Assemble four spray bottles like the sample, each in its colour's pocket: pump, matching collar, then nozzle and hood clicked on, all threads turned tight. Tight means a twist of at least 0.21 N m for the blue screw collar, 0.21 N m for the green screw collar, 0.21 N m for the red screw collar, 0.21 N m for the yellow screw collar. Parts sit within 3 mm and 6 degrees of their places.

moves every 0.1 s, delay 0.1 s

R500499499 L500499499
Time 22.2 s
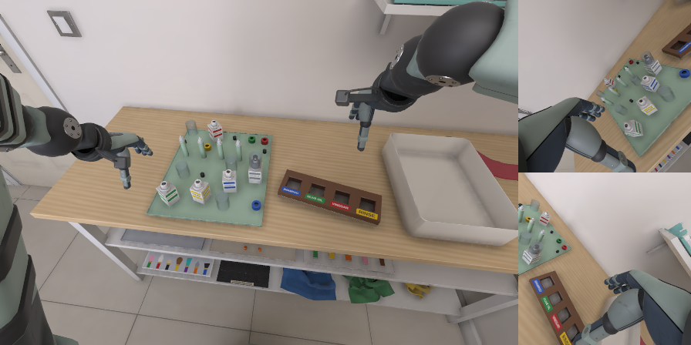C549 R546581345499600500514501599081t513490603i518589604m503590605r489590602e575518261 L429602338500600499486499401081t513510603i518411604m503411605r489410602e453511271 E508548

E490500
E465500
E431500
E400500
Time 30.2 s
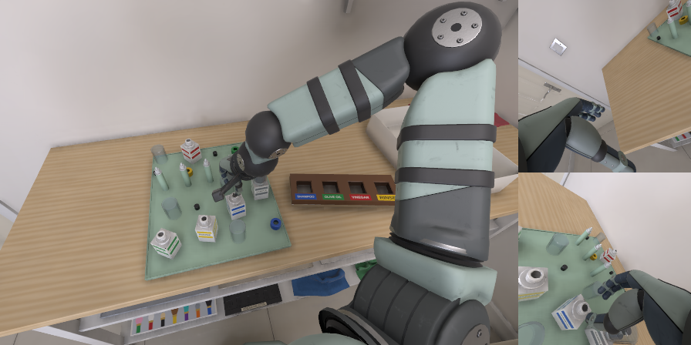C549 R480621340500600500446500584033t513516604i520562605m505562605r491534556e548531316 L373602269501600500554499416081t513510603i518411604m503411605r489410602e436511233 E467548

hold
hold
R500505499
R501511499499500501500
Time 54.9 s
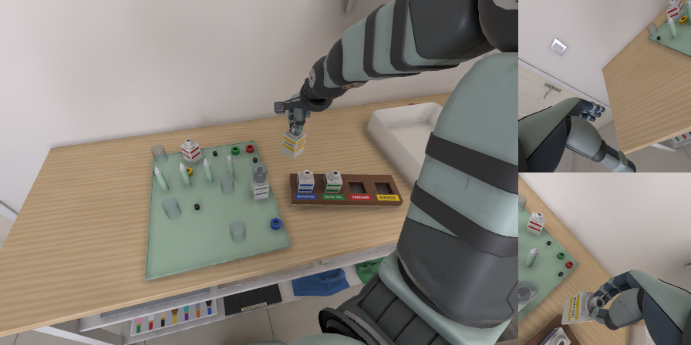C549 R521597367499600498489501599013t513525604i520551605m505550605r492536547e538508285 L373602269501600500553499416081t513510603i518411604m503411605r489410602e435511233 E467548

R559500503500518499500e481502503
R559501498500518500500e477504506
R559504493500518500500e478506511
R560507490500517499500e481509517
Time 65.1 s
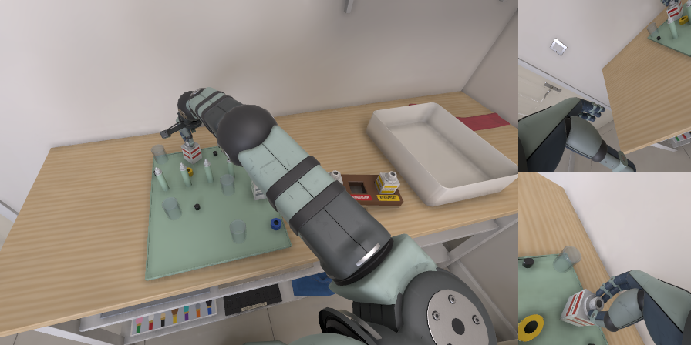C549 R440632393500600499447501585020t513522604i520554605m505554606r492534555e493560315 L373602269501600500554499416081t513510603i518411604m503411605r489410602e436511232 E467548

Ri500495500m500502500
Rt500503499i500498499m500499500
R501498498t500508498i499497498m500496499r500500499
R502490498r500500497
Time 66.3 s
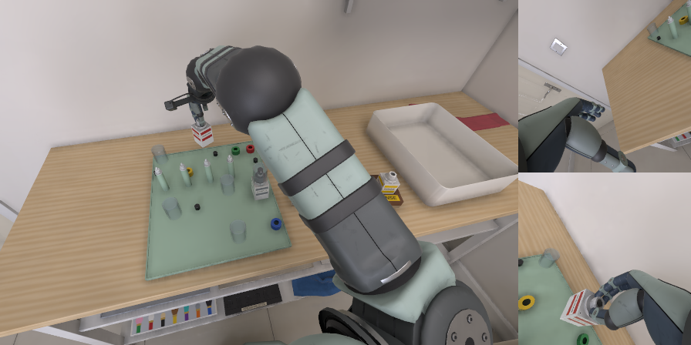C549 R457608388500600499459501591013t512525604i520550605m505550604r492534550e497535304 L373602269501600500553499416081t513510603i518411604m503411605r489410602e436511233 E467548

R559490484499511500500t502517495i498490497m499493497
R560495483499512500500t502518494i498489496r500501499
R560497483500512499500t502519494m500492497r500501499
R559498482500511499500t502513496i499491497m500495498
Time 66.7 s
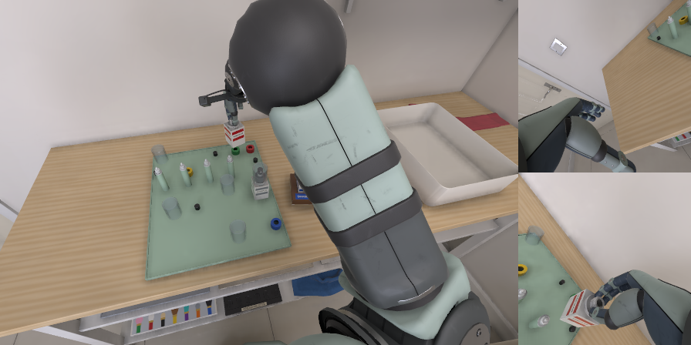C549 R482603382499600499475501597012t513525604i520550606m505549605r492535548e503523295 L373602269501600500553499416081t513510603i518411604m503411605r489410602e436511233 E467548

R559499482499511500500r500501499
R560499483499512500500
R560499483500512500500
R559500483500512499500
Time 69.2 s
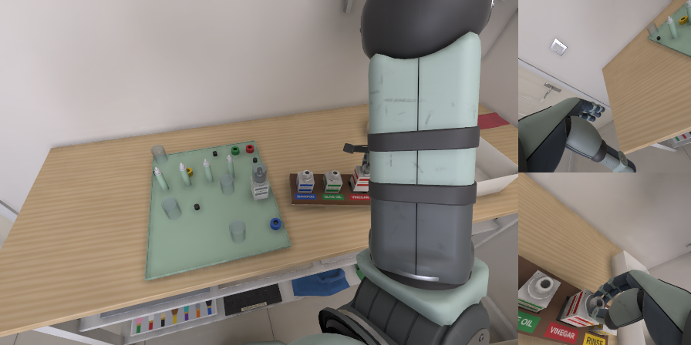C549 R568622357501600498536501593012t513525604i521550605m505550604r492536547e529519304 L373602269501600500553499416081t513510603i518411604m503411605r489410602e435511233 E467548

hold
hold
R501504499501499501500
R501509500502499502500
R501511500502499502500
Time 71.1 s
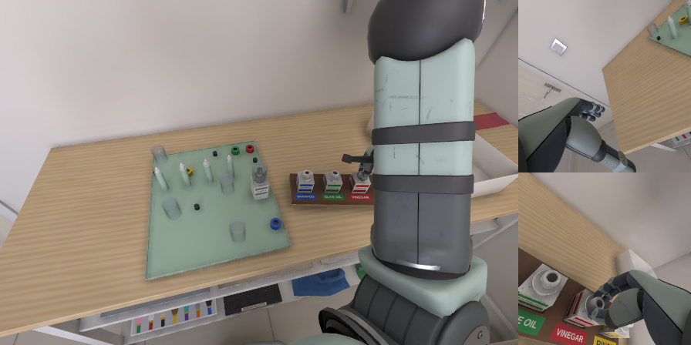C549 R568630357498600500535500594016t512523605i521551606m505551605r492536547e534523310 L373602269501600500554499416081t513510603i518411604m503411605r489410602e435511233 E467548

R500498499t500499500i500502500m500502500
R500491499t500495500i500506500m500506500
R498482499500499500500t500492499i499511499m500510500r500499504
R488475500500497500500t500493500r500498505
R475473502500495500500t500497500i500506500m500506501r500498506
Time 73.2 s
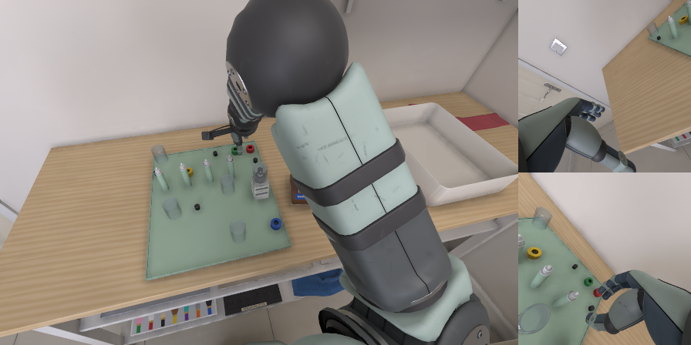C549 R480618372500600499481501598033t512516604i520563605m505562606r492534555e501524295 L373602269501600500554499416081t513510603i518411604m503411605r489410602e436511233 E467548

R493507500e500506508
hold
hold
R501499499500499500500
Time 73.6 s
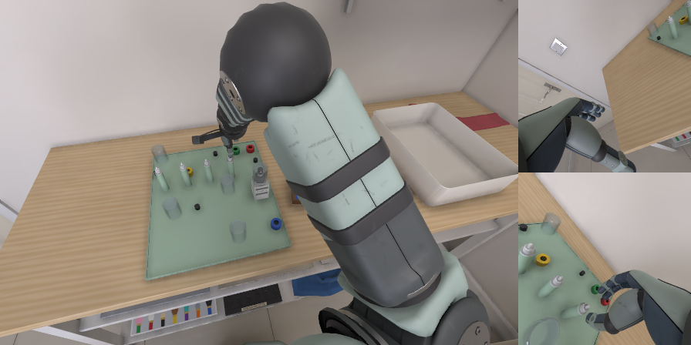C549 R475621373499600499479501598033t512516604i520563605m505562606r492534555e500526297 L373602269501600500554499416081t513510603i518411604m503411605r489410602e436511233 E467548

hold
hold
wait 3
R502500500
hold
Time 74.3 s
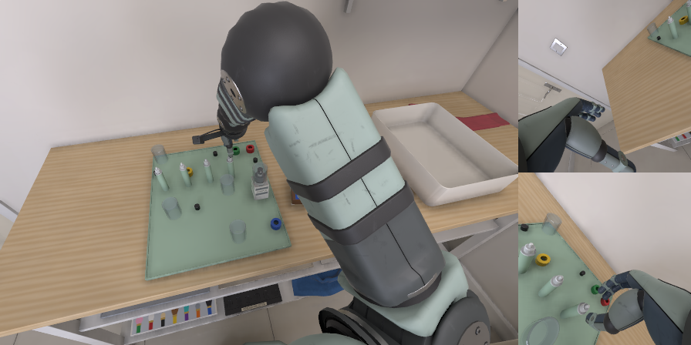C549 R475621373499600499478501598033t512516604i520563605m505562606r492534555e500526297 L373602269501600500553499416081t513510603i518411604m503411605r489410602e436511233 E467548

hold
R501499499
hold
R500502498t500504500i500497500m500496500
R499508498501500499500t500502500i500499500m500498500
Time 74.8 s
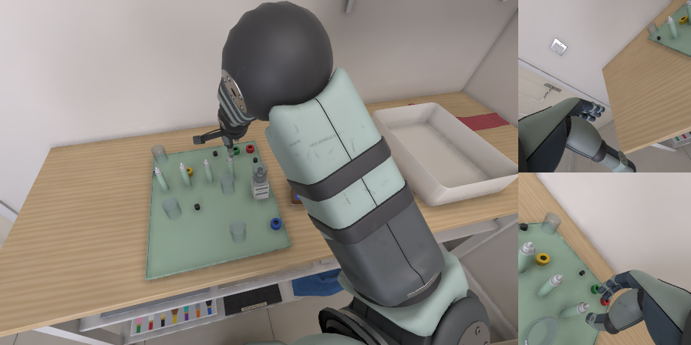C549 R475621373499600499478501598033t512517604i520563605m505562606r492534555e500526297 L373602269501600500553499416081t513510603i518411604m503411605r489410602e436511233 E467548

R498515498t501508499i500496500m500496499r500500499
R499519499t500502500i500498500m500498500r500500501
R500516500t500503500m500498500r500500501
R501508500t500508498i500495499m500495498r500500499
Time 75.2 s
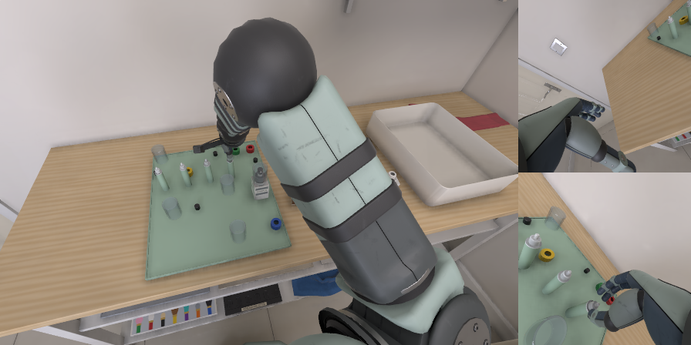C549 R474628372500600499478501598024t513522604i519559605m505558605r492534555e498529299 L373602269501600500554499416081t513510603i518411604m503411605r489410602e436511233 E467548

Rt500499500i500499500m501500500r500499500
Rr500499500
Rm500502501r500500501
R501499499m500501500
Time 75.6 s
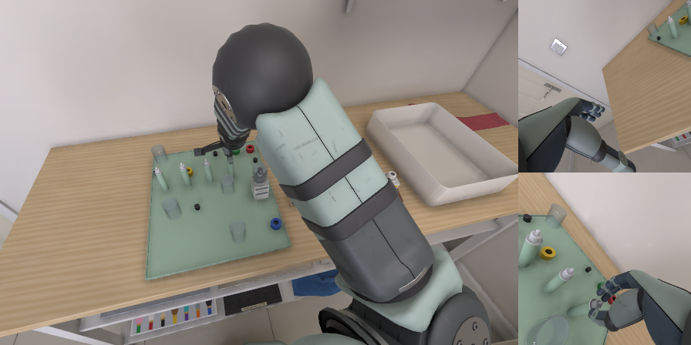C549 R474629372500600499478501598023t513522604i520558605m506557605r492533555e497530300 L373602269501600500554499416081t513510603i518411604m503411605r489410602e436511233 E467548

hold
Rt500503500i500497500m500496500
R501499499500501500500t500505500i500495500m500495500
hold
Rt500504500i500495500m500495500
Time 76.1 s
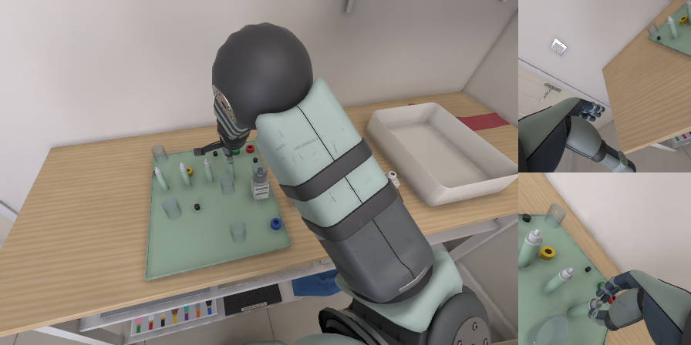C549 R474629372500600499479501598018t513524604i520555605m505554605r492534556e497530300 L373602269501600500553499416081t513510603i518411604m503411605r489410602e436511233 E467548

Rt500504500i500495500m500495500
Ri500495500m500495500
Rt500504500i500495500m500496500
Rt500502499i500499499m500499499
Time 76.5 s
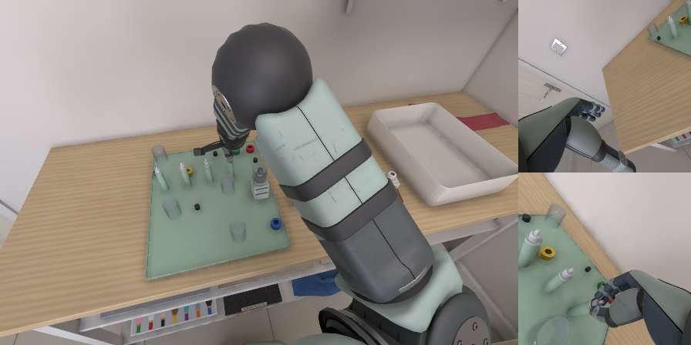C549 R474629372500600499479501598009t513527604i520549606m505549605r492534556e497530300 L373602269501600500554499416081t513510603i518411604m503411605r489410602e436511233 E467548

R501494499t501509497i499497498m500497498r500500498
R501484499t501515494i499494497m499494496
R501472499t501516494i499493497r500500497
R502464499t501514495i499492497m499493497
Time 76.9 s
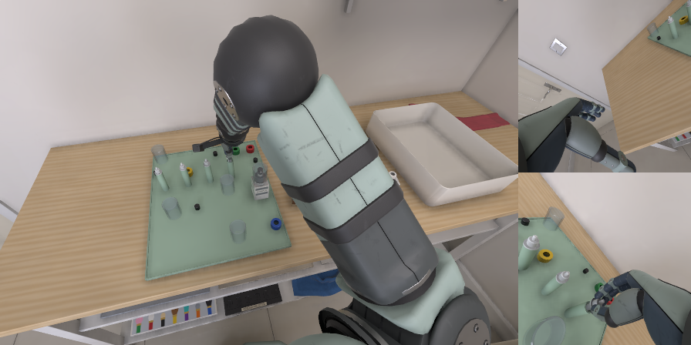C549 R474625372500600499479501598006t513530603i520549605m505548604r492534554e498529298 L373602269501600500553499416081t513510603i518411604m503411605r489410602e436511233 E467548

R502460499r500500498
R502460499r500500498
R504466498r500500498
R510476497
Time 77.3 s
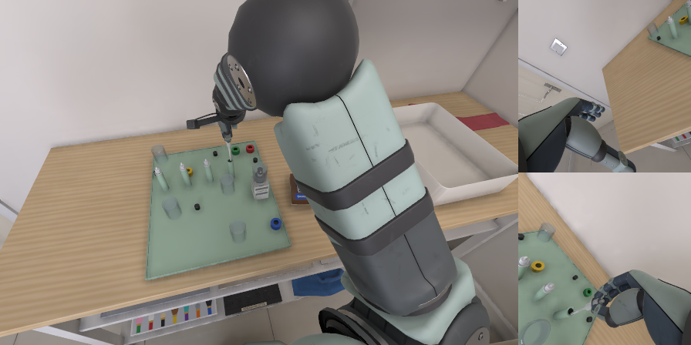C549 R475608372500600500479500598005t512530603i520548605m504547604r492534552e502521292 L373602269501600500554499416081t513510603i518411604m503411605r489410602e436511233 E467548

R522484494r500500498
R537489490
R550493487501500501500
R559496484t502513495r500501498
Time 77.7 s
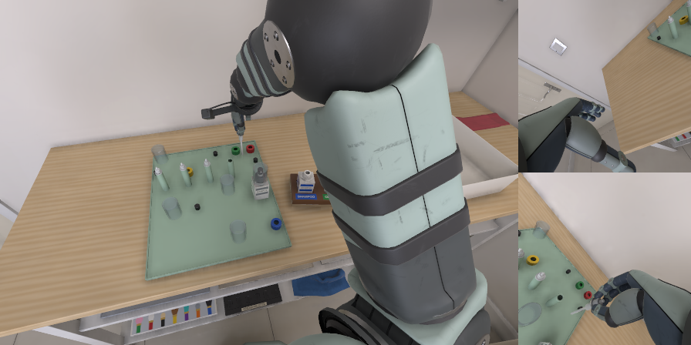C549 R486602369500600500479500598005t512530603i520548605m504547604r492534550e509515287 L373602269501600500553499416081t513510603i518411604m503411605r489410602e436511233 E467548

R563498483501500500500
R563500483502500500500
R559502484e524492494
R553503485i498492497r500501499e509497496
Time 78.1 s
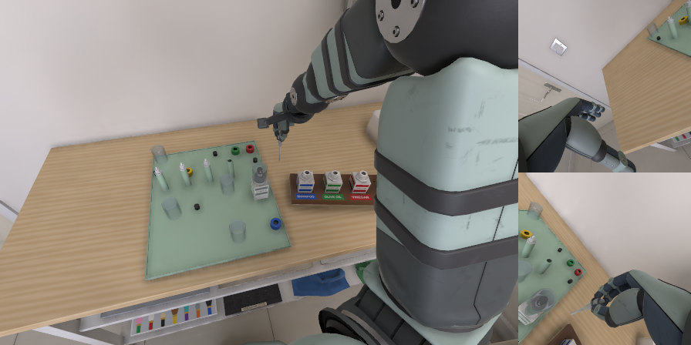C549 R512601363499600502479497598005t513531603i520548605m504547604r492535548e523509283 L373602269501600500553499416081t513510603i518411604m503411605r489410602e435511233 E467548

R542504488501500500500e499500501
R530506491e497502506
R518506494e497503507
hold
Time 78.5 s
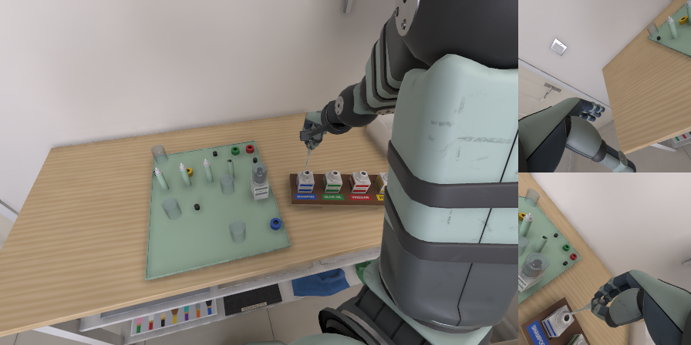C549 R529604358499600504479496598005t513531603i520549605m504547604r492536547e525508283 L373602269501600500553499416081t513510603i518411604m503411605r489410602e435511233 E467548

hold
hold
hold
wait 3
R499507498502500500500e491504506
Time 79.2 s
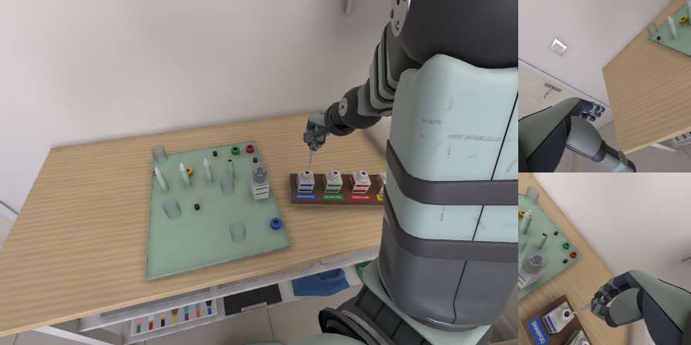C549 R529604358499600503479497598005t513531603i520549605m504547604r492536547e525508283 L373602269501600500554499416081t513510603i518411604m503411605r489410602e435511233 E467548

R498514497504500500500e485508513
R499520498e488509518
R500523499
R500525499
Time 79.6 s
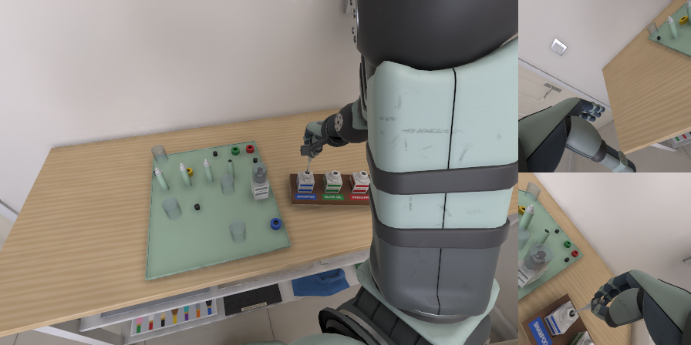C549 R529611358499600507479493598005t513531603i520549605m504546604r492536547e521511288 L373602269501600500553499416081t513510603i518411604m503411605r489410602e435511233 E467548

R501524499
R501520499
R500515499
R500512499
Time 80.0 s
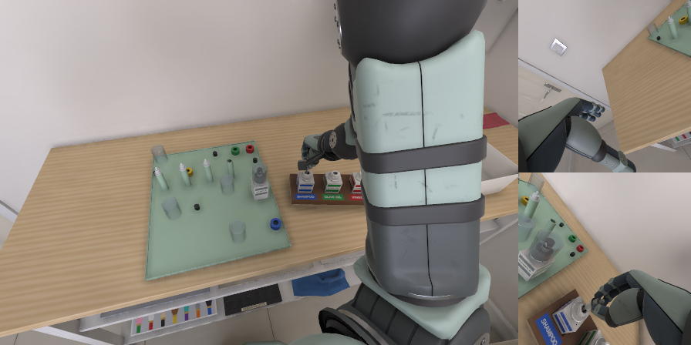C549 R529620358499600507479493598005t513531603i520549605m504546604r492536547e521515296 L373602269501600500553499416081t513510603i518411604m503411605r489410602e435511233 E467548

R500511499t501513496i498491497m501495498
R500510499
R500509499
R500506500
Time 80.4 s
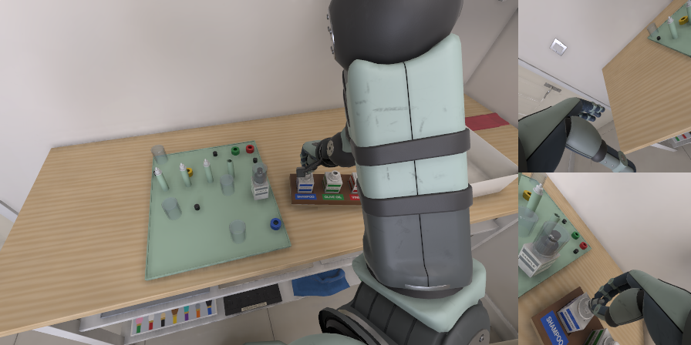C549 R529625358499600507479493598005t513530604i520549605m506547605r492536547e521518301 L373602269501600500554499416081t513510603i518411604m503411605r489410602e435511233 E467548

hold
R500500499
hold
Rt501510496i499493497m499496498
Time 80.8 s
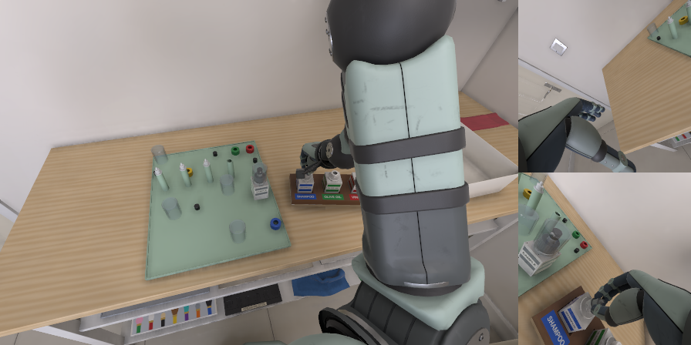C549 R529626358499600507479493598005t513530604i520548605m506547605r492536547e521519302 L373602269501600500554499416081t513510603i518411604m503411605r489410602e435511233 E467548

Rt500504499i500498499m500499499
Rt500499500i500501500m500501500
hold
Rt500499500i499501500m500501500
Rt500499500i500501500m500502500
R500499499t500497500i500503500m500504500
R501491499t500493500i500508500m500510500r500499502
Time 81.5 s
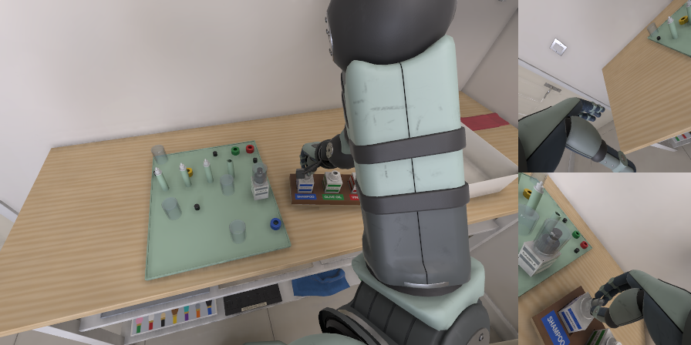C549 R529626358499600507479493598010t512528604i520550605m505549604r492536547e521519302 L373602269501600500554499416081t513510603i518411604m503411605r489410602e435511233 E467548

R498482499t501491500i500507500r500499504
R486478501500499500500t500495500m500506501r500500505
R471478503500497500500r500499505
R455483506499496500500t500501500r500499504
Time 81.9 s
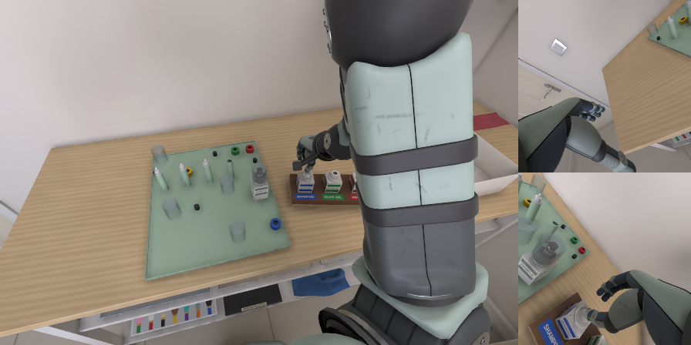C549 R524619358499600506478493597025t513520604i520557605m505558605r492535551e519516297 L373602269501600500554499416081t513510603i518411604m503411605r489410602e435511233 E467548

R445489508498496499500r500499503
R441495508498496499500
R441498508498496500500r500500501e485505495
R442499508498496500500r500500501e499502503
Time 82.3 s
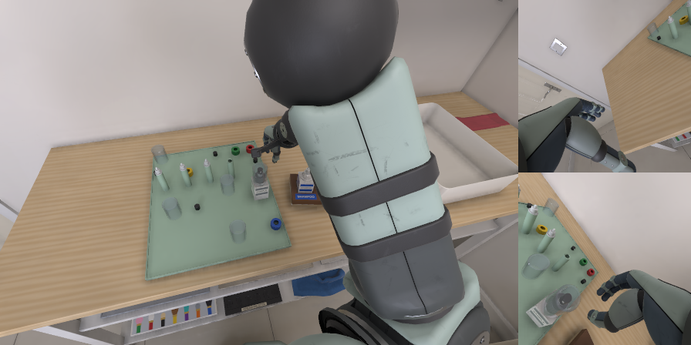C549 R501616362500600504472497596025t513521604i520558605m505558605r492534555e506517289 L373602269501600500554499416081t513510603i518411604m503411605r489410602e436511233 E467548

R443498509499496500500e498505507
R442501509499496500500e494510512
R442503508498496500500e489514514
R448506507498496500500e485518513
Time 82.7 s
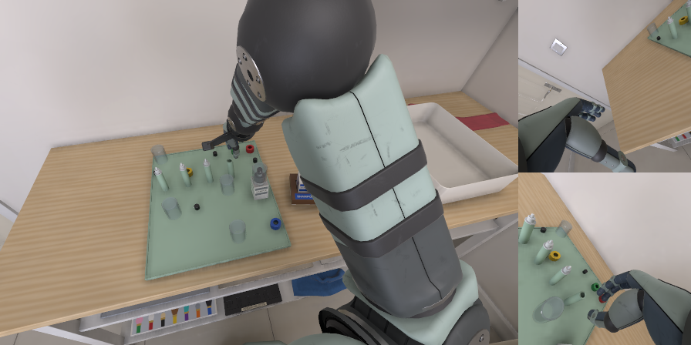C549 R475616366500600501466499594024t513521604i520558605m505558605r492534556e504519291 L373602269501600500554499416081t513510603i518411604m503411605r489410602e435511233 E467548

R456508506499496500500e489518516
R470511504500497501500e493516515
R484511502
R494507500500499500500
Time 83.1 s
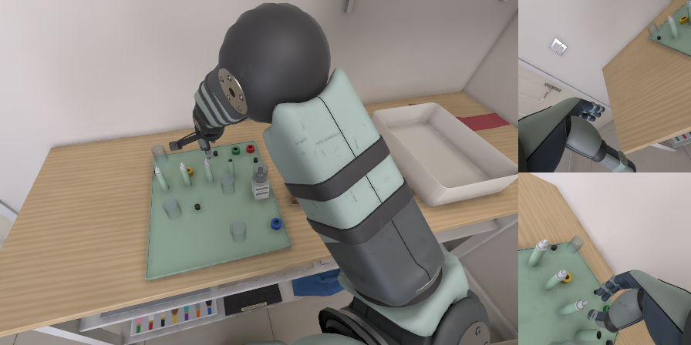C549 R459620368500600499462501592024t513521604i520558605m505558605r492534556e500526297 L373602269501600500554499416081t513510603i518411604m503411605r489410602e436511233 E467548

R498502500
hold
hold
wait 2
R502499499
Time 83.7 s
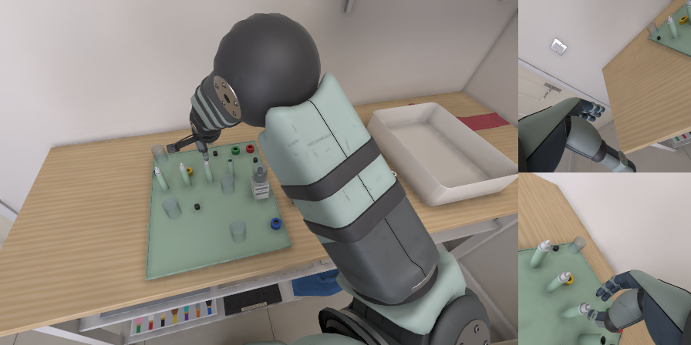C549 R458622368500600499461501592024t513521604i520558605m505558605r492534556e498528298 L373602269501600500553499416081t513510603i518411604m503411605r489410602e436511233 E467548

hold
hold
hold
R501507500
R501514499
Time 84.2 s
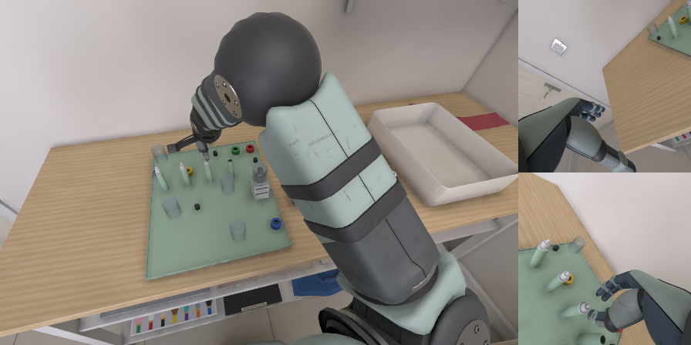C549 R458621368500600499461501592024t513521604i520558605m505558605r492534556e498528298 L373602269501600500553499416081t513510603i518411604m503411605r489410602e436511233 E467548

R501518499
R500517499
R500510500
hold
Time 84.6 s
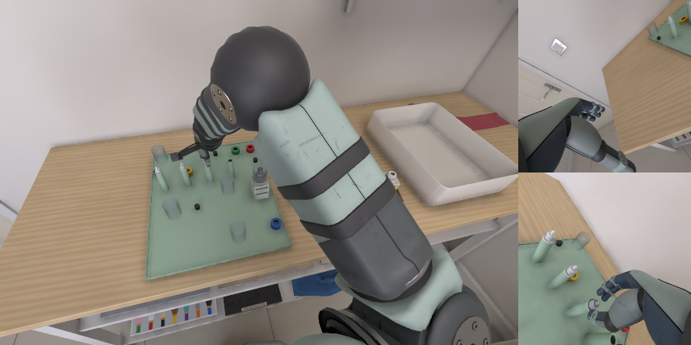C549 R458628368500600499461501592024t513521604i520558605m505558605r492534556e496531300 L373602269501600500554499416081t513510603i518411604m503411605r489410602e436511233 E467548

hold
hold
Rt500503500i500497500m500496500
R501498499500501500500t500504500i500496500m500495500
Ri500496500m500495500
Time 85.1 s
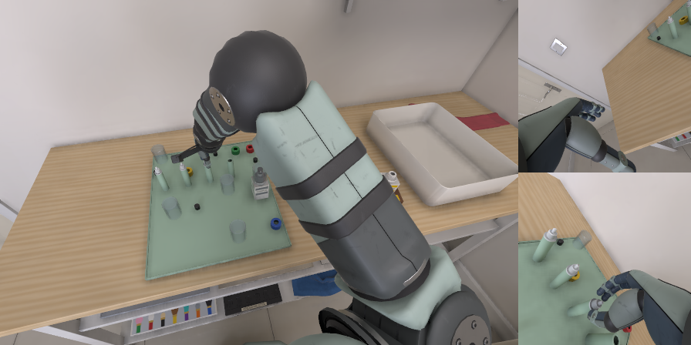C549 R458629368500600499461501592023t513522604i520557605m505557605r492534556e496532301 L373602269501600500554499416081t513510603i518411604m503411605r489410602e436511233 E467548

Rt500503500i500496500m500494500
Rt500503500i500496500m500495500
Rt500503500i500496500m500494499
Rt500503500i500496500
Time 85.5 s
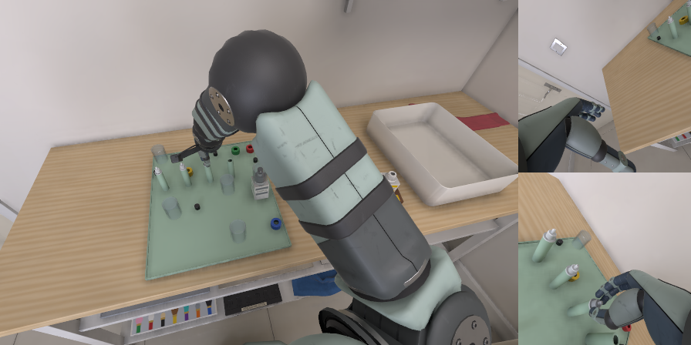C549 R458629368500600499462501592013t513526604i520552605m505550606r492534556e496532300 L373602269501600500553499416081t513510603i518411604m503411605r489410602e436511233 E467548

R501498499t500503500i500496500m500498500
R501489499t499500500i500500499
R501478499t500506498i499498499m500497499r500500499
R502468499t501513496i499495498m499494497r500500497
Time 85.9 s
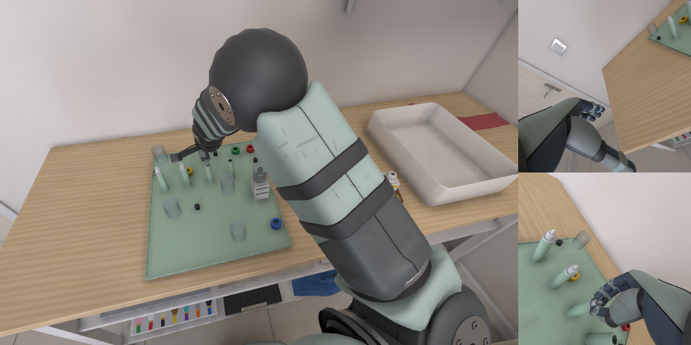C549 R458627368500600499462501592009t513527605i520549605m506548605r492534556e497531299 L373602269501600500553499416081t513510603i518411604m503411605r489410602e436511232 E467548

R502462499t502514495
R501460499t501509497
R501461499t501509497i499494498r500500498
R504468498r500500498
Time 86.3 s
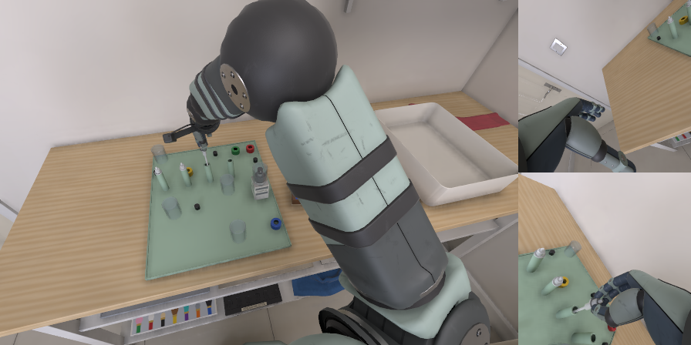C549 R458612368500600499462501592005t513530603i520549605m505546604r492534553e501524294 L373602269501600500554499416081t513510603i518411604m503411605r489410602e436511233 E467548

R510475498500501500500i499493498r500500498
R524479497500503501500
R539480495500504501500r500500498
R553483493501506500500
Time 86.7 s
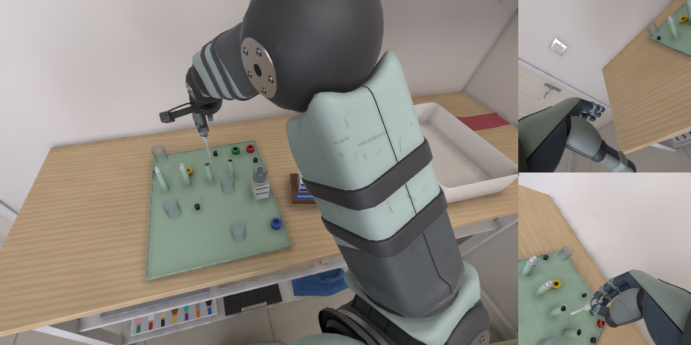C549 R463601368499600499464501593005t513530604i520549605m505545604r492534551e506518290 L373602269501600500553499416081t513510603i518411604m503411605r489410602e436511233 E467548

R561488492501507500500
R563492492501507500500t501510497i498493497m500496498r500501498
R563495492501507500500
R563498492500507500500t501511496i498492497
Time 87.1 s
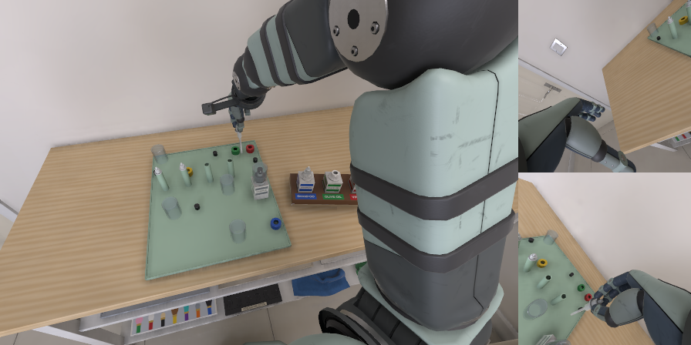C549 R487595365499600501472499596005t513530604i520549605m505545604r492534549e518510283 L373602269501600500553499416081t513510603i518411604m503411605r489410602e436511233 E467548

R564500492500506500500r500501499
R564501492501506500500t502512496m500495498e522494491
R563502491501507500500e507496491
R562504491501507500500e501498496
